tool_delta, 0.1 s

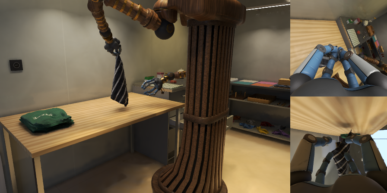R 1 368 1877, -86 44 -28, -8 -63 -77, 66, tips 0 -43 179, 43 0 179, 0 43 179, -43 0 179. L -239 28 1772, 17 56 81, 12 -83 55, 0, tips 0 7 182, 14 -2 176, 3 -11 183, -10 -2 182. Base. Camera 1319, 0 22 98, 100 0 0

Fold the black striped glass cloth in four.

R500500500t500500500i500500500m500500500r500500500 L500500500t500461472i462502469m497553455r549502455 B500500500
